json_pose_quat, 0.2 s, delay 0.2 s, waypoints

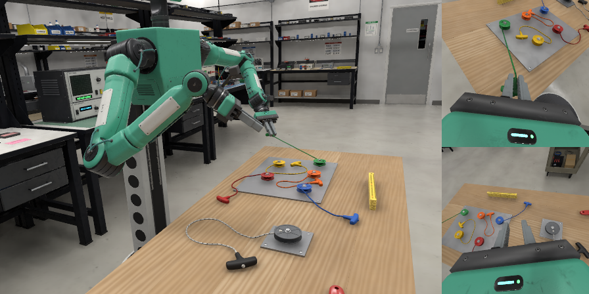R 596 -340 269, 73 32 -61, 40 -92 0, 27. L 450 260 93, 54 -55 -64, -72 -70 -1, 10. Camera 917 -1211 477, -43 86 -28, 90 44 -5
{"right": {"position": [0.596, -0.340, 0.269], "rotation": [0.090, -0.879, -0.183, -0.432], "gripper": 0.027}, "left": {"position": [0.450, 0.260, 0.093], "rotation": [0.163, 0.833, -0.353, 0.393], "gripper": 0.010}}

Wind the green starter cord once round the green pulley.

{"right": {"position": [0.596, -0.340, 0.268]}, "left": {"position": [0.427, 0.167, 0.100], "rotation": [0.200, 0.796, -0.433, 0.373], "gripper": 0.000}}
